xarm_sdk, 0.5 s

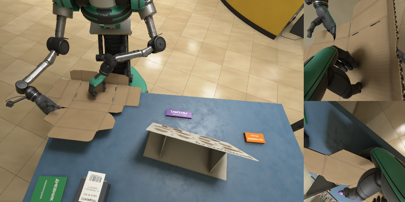R 672 -210 866, 31 94 10, 29 0 -96, 60, tips 15 9 124, 21 84 125, 4 84 125, -12 86 122, -27 87 109. L 496 -46 799, 26 4 -96, -39 92 -7, 36, tips 12 -20 123, 21 -70 125, 4 -72 124, -13 -75 122, -28 -77 109. Base. Camera 1080 217 1631, -52 6 -85, 5 100 4
right.set_servo_cartesian([672.3, -209.9, 866.3, -84.3, -16.0, -20.0])
right.set_gripper_position(531)
right.move_thumb(14.8, 9.2, 124.5)
right.move_index(21.0, 84.0, 125.5)
right.move_middle(4.1, 84.3, 125.3)
right.move_ring(-12.5, 85.7, 121.8)
right.move_little(-26.6, 87.0, 109.3)
left.set_servo_cartesian([496.3, -46.4, 798.9, -176.0, 15.0, -156.0])
left.set_gripper_position(315)
left.move_thumb(11.9, -20.3, 123.3)
left.move_index(20.6, -69.7, 124.8)
left.move_middle(4.0, -71.9, 124.3)
left.move_ring(-12.9, -74.8, 121.9)
left.move_little(-27.5, -76.7, 109.3)
base.move(0.0, 0.0, 0.0)

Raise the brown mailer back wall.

right.set_servo_cartesian([646.1, -204.7, 881.7, -77.9, -36.0, -18.6])
right.move_thumb(15.1, 8.6, 124.7)
right.move_index(21.0, 84.2, 125.5)
right.move_middle(4.1, 84.0, 124.9)
right.move_ring(-12.5, 83.9, 121.8)
right.move_little(-28.7, 84.7, 109.4)
left.set_servo_cartesian([498.1, -45.1, 786.4, -175.7, 14.7, -155.9])
left.set_gripper_position(325)
left.move_thumb(14.9, -21.8, 123.5)
left.move_index(20.6, -72.4, 125.2)
left.move_middle(4.0, -73.0, 124.8)
left.move_ring(-12.9, -74.9, 121.9)
left.move_little(-27.9, -77.1, 109.4)
base.move(-0.1, 0.0, 0.0)
